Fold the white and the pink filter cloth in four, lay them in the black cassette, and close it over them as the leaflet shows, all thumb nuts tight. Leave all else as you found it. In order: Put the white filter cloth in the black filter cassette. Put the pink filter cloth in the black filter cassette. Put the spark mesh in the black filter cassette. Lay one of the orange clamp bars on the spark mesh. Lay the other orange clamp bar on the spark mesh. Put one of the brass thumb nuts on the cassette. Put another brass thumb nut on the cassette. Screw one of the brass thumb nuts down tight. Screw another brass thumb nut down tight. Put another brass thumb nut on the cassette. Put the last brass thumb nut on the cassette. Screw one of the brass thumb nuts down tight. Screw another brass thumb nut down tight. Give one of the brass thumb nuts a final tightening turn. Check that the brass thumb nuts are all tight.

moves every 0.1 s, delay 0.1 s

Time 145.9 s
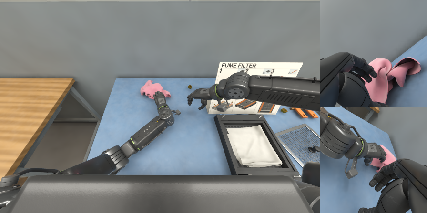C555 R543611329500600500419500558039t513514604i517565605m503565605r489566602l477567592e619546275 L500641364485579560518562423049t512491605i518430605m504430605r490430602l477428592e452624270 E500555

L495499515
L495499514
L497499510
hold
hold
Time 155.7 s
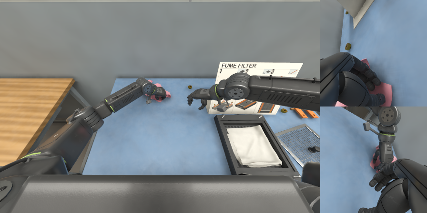C555 R543611329500600500419500558039t513514604i517565605m503565605r489566602l477567592e620546274 L500646368493597525403500475014t512474604i517448605m504447605r490447602l476446592e428597300 E500555

L501502488
L503502482
L504502477
L505502475i501498500
L505502474
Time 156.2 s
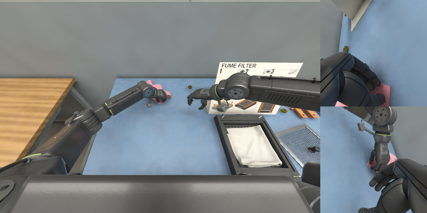C555 R543611329500600500419500558039t513514604i517565605m503565605r489566602l477567592e620546275 L502646362494596526403500475013t512474604i517449605m504447605r490447602l476446592e426599298 E500555

L505501475i501497501
L504501481
hold
Li501497501
hold
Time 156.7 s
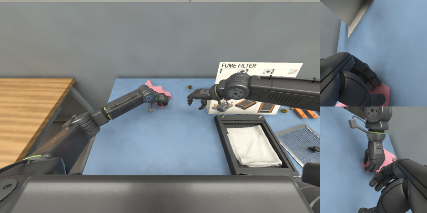C555 R543611329500600500419500558039t513514604i517565605m503565605r489566602l477567592e620546275 L503646356494596526403500475014t512474604i518448605m504447605r490447602l476446592e424601296 E500555

Li501497501
Li501496501
L499501498t500503500i501493501m500497500r500497500l500497500
L499496499499501500500t500509500i501486501m500491500r500492500l501492500
L498491500498501500500t500514500i501479500m500486500r500487500l499486500
L497489502494503499500i500479499l500489500
L496489504490504498500i499492499
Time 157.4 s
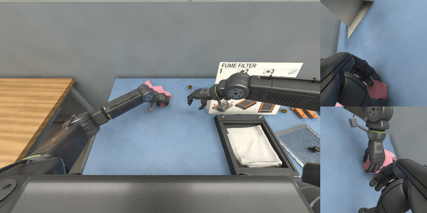C555 R543611329500600500419500558039t513514604i517565605m503565605r489566602l477567592e620546274 L503644356494597524403500476041t512486604i519429605m504435605r490435602l476433592e423600297 E500555

L495491505487506497500i499503500
L495493506485507497500i499507501
L495494507485507497500
L496495506486507497500
L497496504490505498500
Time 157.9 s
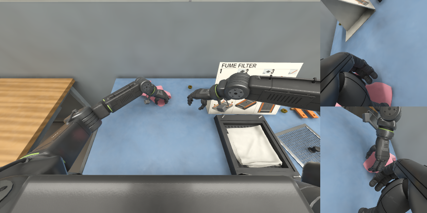C555 R543611329500600500419500558039t513514604i517565605m503565605r489566602l477567592e620546274 L501642358498600507401499484043t512488604i517433606m504433605r490433602l477432592e426597300 E500555

hold
hold
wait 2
L499499499
L499500500
L498503504500501499500
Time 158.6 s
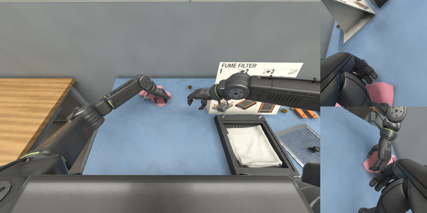C555 R543611329500600500419500558039t513514604i517565605m503565605r489566602l477567592e620546274 L501641358500600500401500488043t512489604i517433606m504433605r490433602l477432592e429595302 E500555

L497507508500503499500
L497512508
L498514505
L499511501
hold
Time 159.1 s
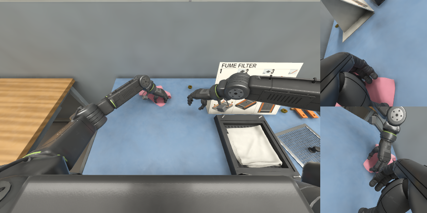C555 R543611329500600500419500558039t513514604i517565605m503565605r489566602l477567592e620546274 L501645361500600500400500490043t512489604i517433606m504433605r490433602l477432592e432595302 E500555

L499502499
hold
hold
hold
Lt501495500i500505500m500505500r500505500l500503499
hold
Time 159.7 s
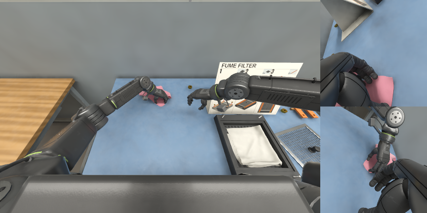C555 R543611329500600500419500558039t513514604i517565605m503565605r489566602l477567592e620546275 L501646361501600500400501490043t512489604i517433606m504433605r490433602l477432592e432596303 E500555

Lt500495500i500505500m500505500r500505500l500504500
Lt500496500i500506500m500505500r500505500l500506500
Lt500496500i500506500m500505500r500505500l500506500
Lt500496500i500507500m500505500r500505500l500505500
Lt500496500i500507500m500505500r500505500l500505500
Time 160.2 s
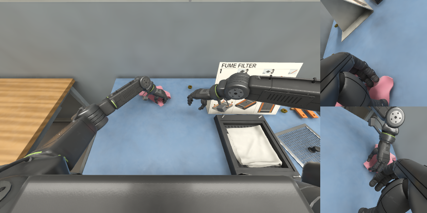C555 R543611329500600500419500558039t513514604i517565605m503565605r489566602l477567592e620546275 L501646361501600500400501490029t513482604i517441606m504441605r490442602l477440592e432596303 E500555

Lt500496500i500507500m500505500r500505500l500505500
Lt500496500i500507499m500505500r500505500l500505500
Lt500495500i500507499m500505500r500505500l500505500
Lt500495500i500506500m500505500r500505500l500505500
Lt500495500i500504500m500505500r500505500l500505500
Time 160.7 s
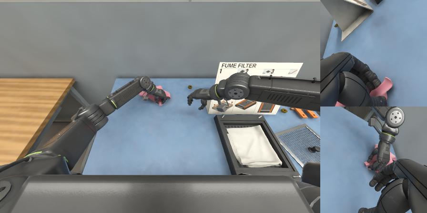C555 R543611329500600500419500558039t513514604i517565605m503565605r489566602l477567592e620546275 L501646361501600500400501490015t513477605i517451605m504449605r490449602l476447592e432596303 E500555

Lt500495500i500505500m500505500r500505500l500505500
Lt500495500i500506500m500505500r500505500l500505500
Lt500494500m500505500r500505500l501505500
Lt500494500i500505499m500505500r500505500l501505500
Lt500493500i500505499m500505500r500505500l500505500
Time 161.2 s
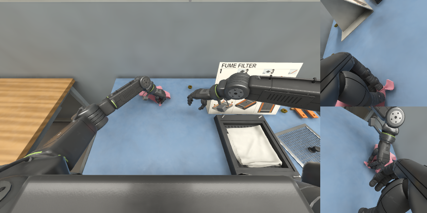C555 R543611329500600500419500558039t513514604i517565605m503565605r489566602l477567592e620546275 L501646361500600500400500490002t512471605i517457606m504456606r490457602l477455592e432596303 E500555

Lt500497499m500506499r500504500l500505500
Lt501488496i500506498m500504498l500503500
Lt502480493i499509496m500505497
Lt503474490i498512495m500506496
hold
hold
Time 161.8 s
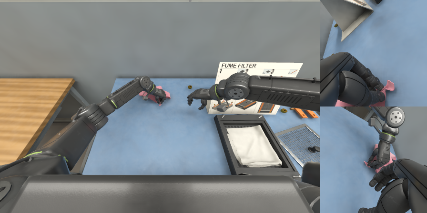C555 R543611329500600500419500558039t513514604i517565605m503565605r489566602l477567592e620546275 L501646361500600500400500490000t513470605i520459605m502458606r490461602l477460592e432595303 E500555

hold
Lm502507497
hold
L499498498
L499492498
L499485498
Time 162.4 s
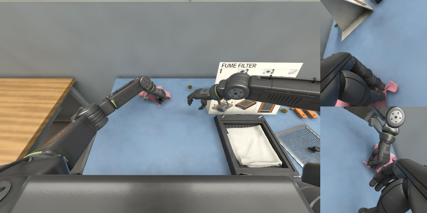C555 R543611329500600500419500558039t513514604i517565605m503565605r489566602l477567592e620546274 L501646361500600500400500490000t513471606i521460605m503458606r490462602l477460592e432595303 E500555

L499476499
L499471499
L499466499
L499464499
L499462499
